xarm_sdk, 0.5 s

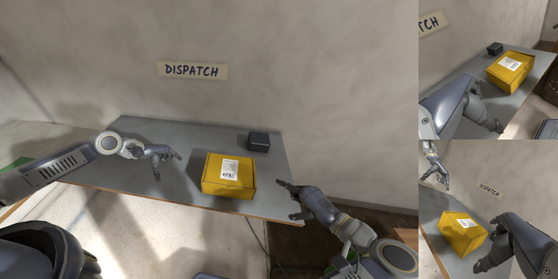R 395 -192 202, 41 44 -80, 70 41 59, 72, tips 15 -12 123, 15 106 124, 6 43 74, -10 40 66, -21 39 60. L 442 230 210, -12 -32 -94, -91 42 -3, 72, tips 15 12 123, 16 -106 124, 7 -44 74, -10 -40 66, -22 -39 60. Base. Head 10 42. Camera 115 16 685, 73 13 -67, 17 -98 0
right.set_servo_cartesian([394.5, -192.3, 202.0, 143.6, -8.3, 126.2])
right.set_gripper_position(635)
right.move_thumb(14.7, -12.1, 122.8)
right.move_index(15.2, 105.8, 123.7)
right.move_middle(6.5, 43.3, 74.3)
right.move_ring(-9.6, 40.4, 65.7)
right.move_little(-21.1, 38.8, 59.6)
left.set_servo_cartesian([442.5, 230.1, 210.2, -177.9, -20.0, -115.7])
left.set_gripper_position(638)
left.move_thumb(15.0, 11.9, 123.0)
left.move_index(15.5, -106.1, 123.6)
left.move_middle(6.6, -44.2, 73.9)
left.move_ring(-10.0, -40.4, 66.0)
left.move_little(-21.6, -38.7, 59.7)
base.move(0.0, 0.0, 0.0)
head.move(10.0, 42.1)

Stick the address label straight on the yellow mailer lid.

finish()
